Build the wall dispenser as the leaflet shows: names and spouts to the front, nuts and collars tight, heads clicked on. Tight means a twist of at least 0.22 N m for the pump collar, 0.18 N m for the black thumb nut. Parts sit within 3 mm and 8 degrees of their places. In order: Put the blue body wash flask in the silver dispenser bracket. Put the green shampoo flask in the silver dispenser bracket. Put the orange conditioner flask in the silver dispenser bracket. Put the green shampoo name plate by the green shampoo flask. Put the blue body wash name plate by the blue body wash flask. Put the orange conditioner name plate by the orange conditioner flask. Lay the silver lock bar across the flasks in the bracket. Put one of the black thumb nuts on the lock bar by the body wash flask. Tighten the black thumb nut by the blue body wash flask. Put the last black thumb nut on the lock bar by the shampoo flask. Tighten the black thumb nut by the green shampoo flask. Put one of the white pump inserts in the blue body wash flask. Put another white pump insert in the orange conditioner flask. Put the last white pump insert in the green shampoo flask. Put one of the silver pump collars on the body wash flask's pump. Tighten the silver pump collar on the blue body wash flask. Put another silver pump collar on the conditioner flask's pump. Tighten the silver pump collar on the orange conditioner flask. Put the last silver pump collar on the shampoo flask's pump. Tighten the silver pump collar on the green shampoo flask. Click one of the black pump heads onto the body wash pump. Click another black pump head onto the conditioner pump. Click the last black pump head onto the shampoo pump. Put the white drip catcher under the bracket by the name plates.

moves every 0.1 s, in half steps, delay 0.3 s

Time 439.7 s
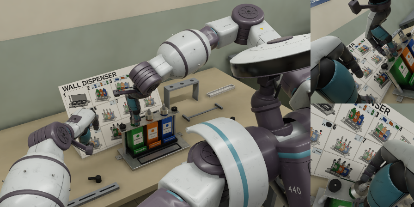C531 R479674518501600501454500589022t521528654i523587654m509555584e590597551 L448664473510587549482550415026t522475653i522409655m508446592e448642314

R497498503497418503500m500500503e563520519
R496500501494426502500m500500502
R496500501494430502500
R497500503496432501500
R498500501496432500500
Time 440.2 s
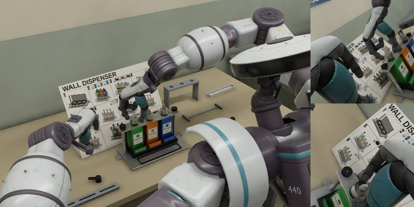C531 R479674518501600502403501523021t521529654i523587654m509554592e608604558 L448664473510587549482550415026t522475653i522409655m508446592e448642314

R497500499496432500500e489562511
R497500499496432500500
R496500501497430499500
R496500501497436499500
R497500499496462500500
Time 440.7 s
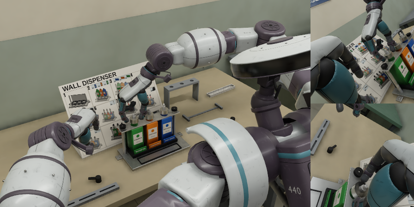C531 R478673518500600501408501461021t521529654i523587654m509554593e607619561 L448664473510587548482549415026t522475653i522409655m508446592e448642314

Re489506498
hold
hold
R502502499500504500500t500504500
R500502500502512499500t500506500i500497501
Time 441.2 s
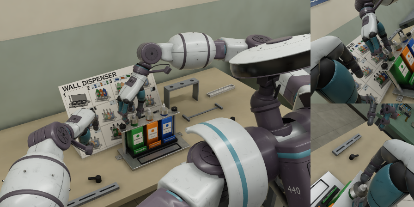C531 R477673518500600500428500431021t521529654i523587654m509554593e602627561 L448664473510587548482549415026t522475653i522409655m508446592e448642314

R502500499502536499500t500506500
R502500499502560499500t500500499i500496500e537444501
R504498499501570502500i500494500
R504498499501570502500i500496500e526420490
R502498499501568502500t501506499i501495499m500500499
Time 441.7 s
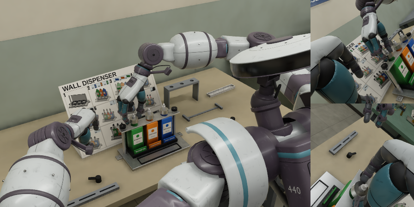C531 R478674518501600500416501446017t521532654i523585655m509554593e606621561 L448664473510587548482549415026t522475653i522409655m508446592e448642314

R503500501501566502500t501512498i501492497m500500496e502450489
R503500501503568501500t502515498i502490497e494502500
R503498501503574503500m500500496e479540506
R503498501503578503500i501489497m500500496
R503498501503586501500t502511497m500500496
